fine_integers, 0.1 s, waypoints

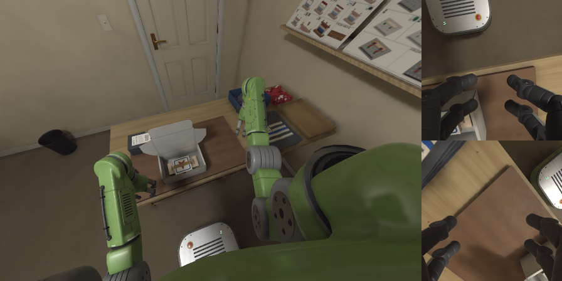R 538 -365 997, 0 0 -100, -78 63 0, 86, tips 18 -51 147, 18 51 146, -18 52 146, -18 -51 146. L 372 189 950, 0 0 -100, 18 98 0, 36, tips 18 26 147, 18 -26 146, -18 -26 146, -18 26 146. Base. Camera 103 -25 1590, 56 -19 -81, -33 -94 0
53753,-36464,99744,13481,-28324,-22,8640,1841,-5119,14656,1842,5121,14646,-1842,5152,14645,-1842,-5139,14635,37187,18911,94984,-2845,-31255,-34,3597,1833,2609,14657,1843,-2588,14646,-1842,-2592,14642,-1842,2561,14635,0,0,0

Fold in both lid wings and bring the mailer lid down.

55725,-30797,100744,16158,-27214,-509,6562,1841,-3903,14655,1842,3890,14645,-1842,3920,14644,-1842,-3814,14635,42238,18213,96984,-6711,-30890,-483,3647,1833,2557,14635,1842,-2623,14654,-1842,-2627,14650,-1842,2647,14649,-5,-72,9
